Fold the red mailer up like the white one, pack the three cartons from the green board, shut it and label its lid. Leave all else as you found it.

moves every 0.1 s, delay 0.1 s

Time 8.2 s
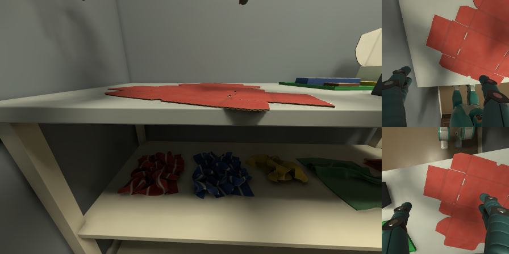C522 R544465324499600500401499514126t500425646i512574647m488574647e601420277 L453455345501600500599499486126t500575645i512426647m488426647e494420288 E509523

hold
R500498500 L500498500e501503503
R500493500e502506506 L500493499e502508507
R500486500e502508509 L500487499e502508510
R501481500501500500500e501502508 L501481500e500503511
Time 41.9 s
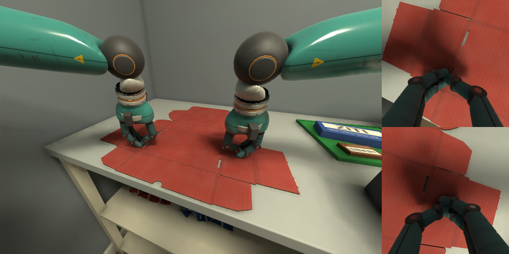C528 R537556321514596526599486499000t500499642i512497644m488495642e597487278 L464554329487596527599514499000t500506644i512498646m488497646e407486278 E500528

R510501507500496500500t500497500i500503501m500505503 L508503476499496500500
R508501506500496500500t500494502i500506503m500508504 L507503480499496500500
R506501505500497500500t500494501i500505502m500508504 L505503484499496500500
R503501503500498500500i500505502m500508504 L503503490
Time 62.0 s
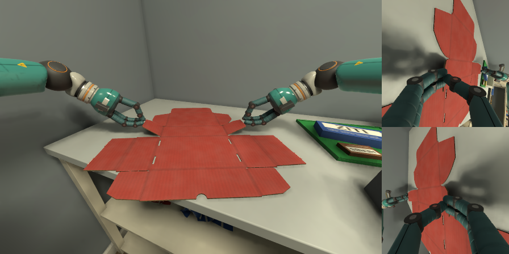C528 R550545356426563523565576503000t500495644i512504646m488505646e605498269 L459544353572563529565424503000t500504644i512496646m488495646e395500266 E500528

R478487500500500494500 L522487501500500506500
R477489500500500491500m500498499 L523489502500500509500
R476494500500500489500 L524494501499500511500
R475499499500500488500 L525500500499500512500
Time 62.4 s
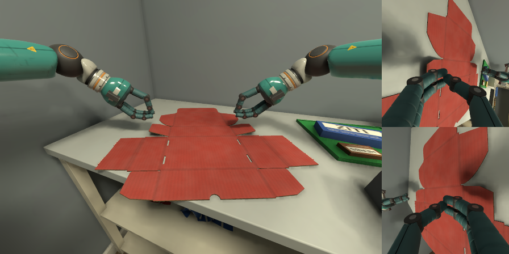C528 R540540356433570523572569503000t500495644i512504646m488505646e604493272 L468539354566570528572431503000t500504644i512496646m488495646e399494271 E500528

R474502500501500489500 L525503501500500512500t500498500
R476507499500500492500 L523506501500500508500
R478510499500500496500 L522509501500500504500
R479512499 L520513501
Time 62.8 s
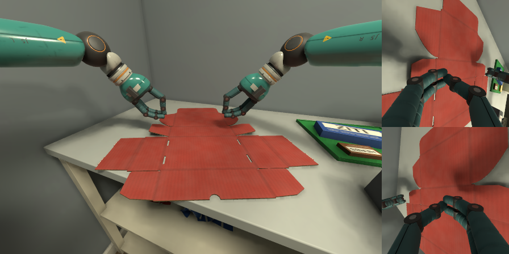C528 R530542356443579523582558503000t500495644i512504646m488505646e599491276 L479540354555579528581442503000t500504645i512496646m488495646e406491276 E500528

R481515500 L519515500
R485519500 L516518500
R488521499 L512521500
R492519499 L507520500
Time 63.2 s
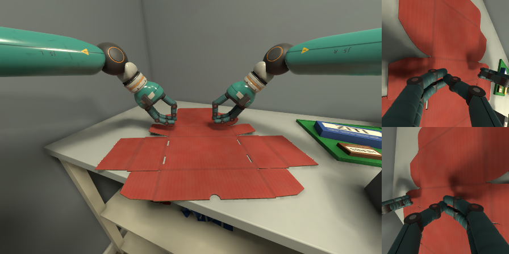C528 R522549355444579524582557503000t500495644i512504646m488505646e594494278 L486547354555579528582442503000t500504645i512495646m488495646e412495278 E500528

R496516500 L504516500
R499509500 L502509500
L501503499
R502494500 L498494500
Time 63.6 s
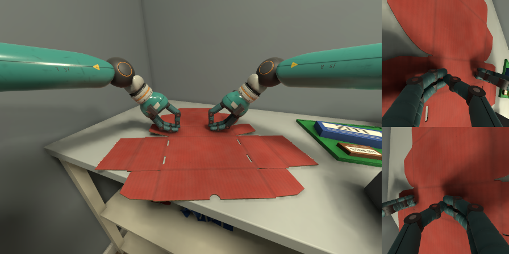C528 R520554355443579524582558503000t500495644i512504646m488505646e592497278 L488553355555579528582442503000t500504645i512495646m488495646e414497277 E500528

R506486500 L494486500
R512477501 L488477500
R517472500 L483472499
R521469496 L479470495
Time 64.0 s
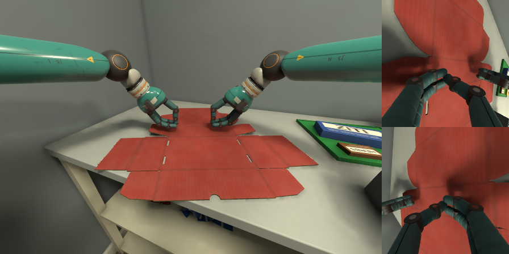C528 R524547356444579524582557503000t500495644i512504646m488505646e597492277 L484546354554579528582442503000t500504645i512495646m488495646e408493277 E500528

R525471491500500499500 L476471490499500501500
R529475482500500498500 L472474481499500502500e468480487
R532479474500500498500 L470479472500500502500
R535487470499500498500 L467487468500500502500
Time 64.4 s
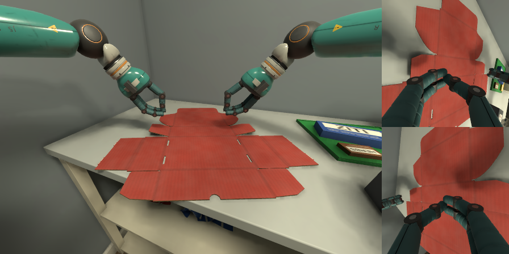C528 R536535350445580525583556503000t500495644i512504646m488505646e610485270 L473534348553580528583444503000t500504645i512495646m488495646e395485271 E500528

R537494469e535487472 L465494467
R538501470 L463500468499501500500
R539504471500499500500 L463503469
R539504471 L462504469
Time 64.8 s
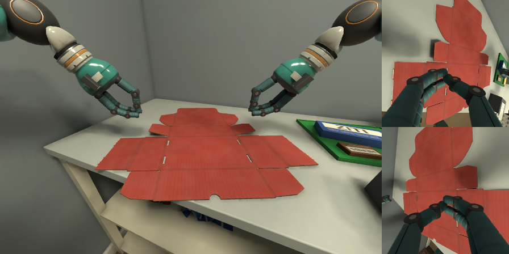C528 R552533337446581524584555503000t500495644i512504646m488505646e625481257 L458531334552581528584446503000t500504645i512495646m488495646e380481257 E500528

R536504473 L465504471
R522503483 L479503482
R508502495 L493502494
hold
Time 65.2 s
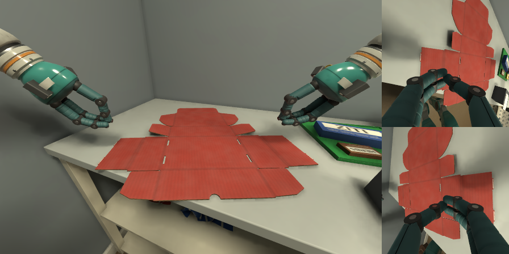C528 R564534328446581524584555504000t500495644i512504646m488505646e631479248 L446533324552581528584446503000t500504645i512495646m488495646e373478248 E500528

hold
hold
hold
hold
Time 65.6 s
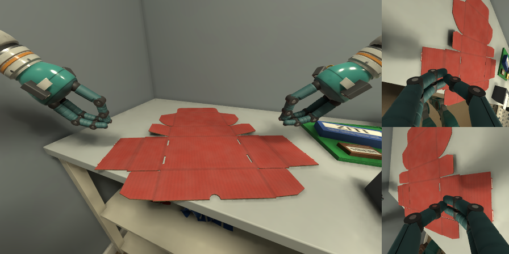C528 R565534328446581524584555503000t500495644i512504646m488505646e631479248 L446533324552581528584446503000t500504645i512495646m488495646e373478248 E500528

R500500500
hold
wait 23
R502507519500500502500 L501506520500500498500
R504513538500501504500 L502512540500500495500
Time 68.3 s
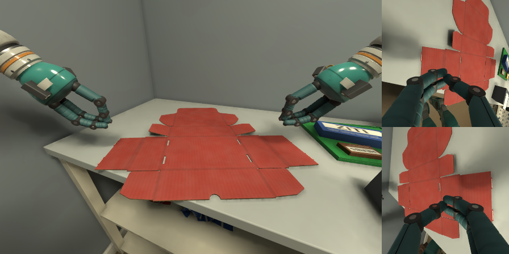C528 R565535329446581524583555503000t500495644i512504646m488505646e630480250 L446533325552581528584445503000t500504645i512495646m488495646e374480250 E500528

R504517547499501505500 L504515549500500494500
R504516547500501505500 L503514548501500495500
R504518541500501505500 L503516542501500495500
R503521535500501505500 L503518536501500495500
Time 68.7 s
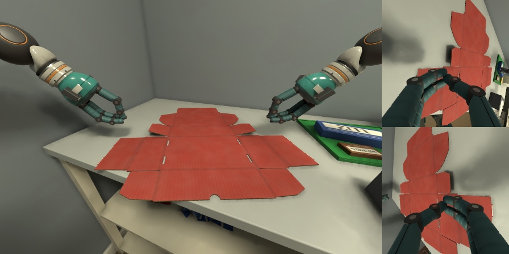C528 R566541348440576524579562502000t500495644i512504646m488505646e617490263 L448539345559576527579438502000t500504645i512495646m488495646e386490262 E500528

R501523523500501504500 L503521523500500497500
R499523510500501503500 L503522511500499498500
R497519502 L504520503501499498500
R495516500501500501500 L505517500
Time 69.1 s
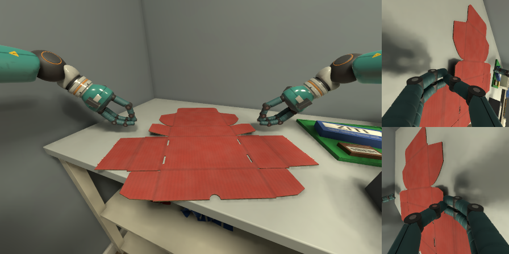C528 R565551356435572524575567502000t500495644i512504646m488505646e608496269 L450548354563573527575434502000t500504645i512495646m488495646e394497266 E500528

R491510500 L504510500500500499500
R488505500 L503504500
R487501499 L502500500
R487500499 L502500499
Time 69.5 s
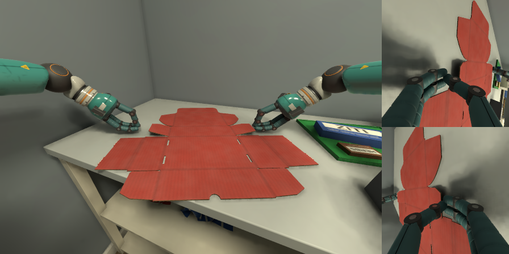C528 R561554357435572524574567502000t500495644i512504646m488505646e606497269 L451551354564572527574433502000t500504645i512495646m488495646e395498266 E500528

R486500499 L502501499
R486500500 L502500500
R487500500 L503500501
R488499500 L504499501
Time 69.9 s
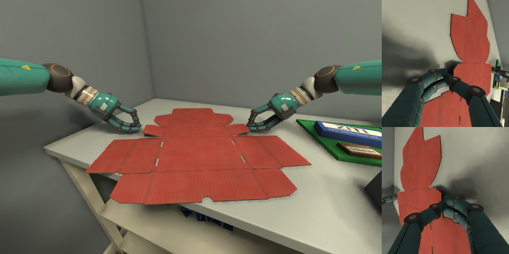C528 R555554356435572524574567502000t500495644i512504646m488505646e606498269 L452552354564572527574433502000t500504645i512495646m488495646e396498267 E500528

R491499500 L505499500
R492499500t500505498i500495498m500494498 L506499500t500494497i500506497m500506497
Rt500516491i500485492m500484492 Lt500483490i500516492m500515492
Rt500524483i500476486m500476486 Lt500474482i500525486m500524486
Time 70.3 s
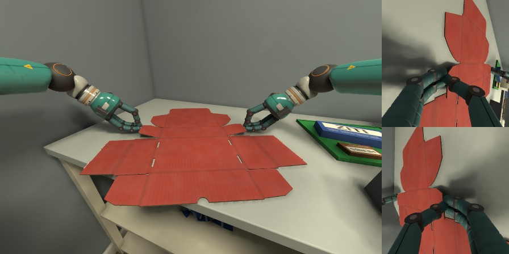C528 R552554356435572524575566502000t500499642i512504646m488505646e605498270 L453551354564572528574433502000t500501643i512495646m488495646e396498267 E500528

Rt500522484i500478487 Lt500475481i500525485m500525485
Rt500518488i500482490m500482490 Lt500479485i500521488m500521488
Rt500516490i500485492m500484492 Lt500483489i500517491m500517491
Ri500485491m500484491 Lt500487492i500513493m500513494
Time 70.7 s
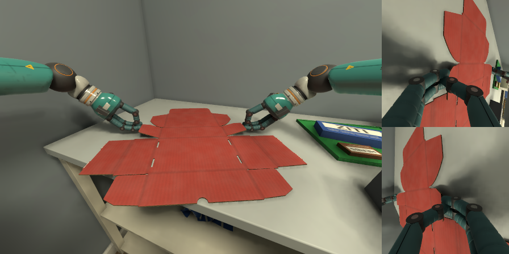C528 R552554356435572524575567502000t500501641i512500645m488501644e605498270 L454551354564572527574433502000t500497641i512500644m488499644e396498267 E500528

Rt500517489i500484491m500483491 Lt500491495i500510495m500510496
Rt500518488i500483490m500482490 Lt500494497i500507497m500507497
Lt500497499i500504498m500505498
Rt500515491i500486492m500485492 Lt500498499i500504498m500504498
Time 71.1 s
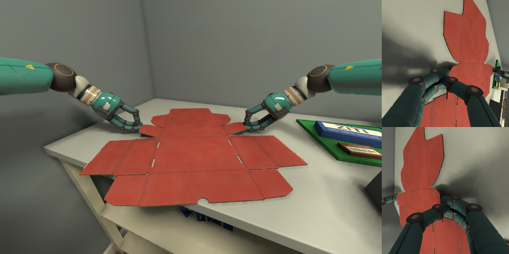C528 R551554356435572524574567502000t500501641i512500645m488501645e605498270 L454551354564572527574433502000t500498642i512499645m488498645e396498267 E500528

Rt500510495i500490495m500490495 L501500500t500504501i500499500m500499500
Rt500507496i500493496m500492496
R499499500500500501500i500492496 L501499500t500497498i500506498m500506498
R497495500500499503500t500510495i500490495m500489495 L503497500500498497500t500496498i500507497m500507497
